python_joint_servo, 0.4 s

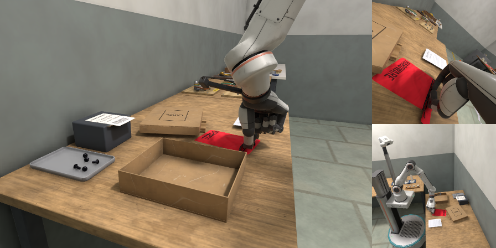R joints -10 32 124 -75 59 133, 505 -77 1, 0 -9 -100, 4 -100 9, 0, tips 25 56 154, 27 76 157, 9 64 89, -14 61 80, -31 60 72. Torso joints 500. Base. Camera 303 551 283, 54 -78 -33, -82 -57 1
arm.servo_j([-0.183, 0.559, 2.164, -1.317, 1.023, 2.319])
arm.gripper.move(0.000)
arm.move_thumb(0.025, 0.056, 0.154)
arm.move_index(0.027, 0.076, 0.157)
arm.move_middle(0.009, 0.064, 0.089)
arm.move_ring(-0.014, 0.061, 0.080)
arm.move_little(-0.031, 0.060, 0.072)
torso.move(0.500)
base.move(0.000, 0.000, 0.000)

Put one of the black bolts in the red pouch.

arm.servo_j([-0.176, 0.568, 2.142, -1.310, 1.021, 2.304])
arm.move_thumb(0.025, 0.059, 0.153)
arm.move_index(0.027, 0.073, 0.155)
arm.move_ring(-0.014, 0.061, 0.079)
arm.move_little(-0.031, 0.059, 0.073)
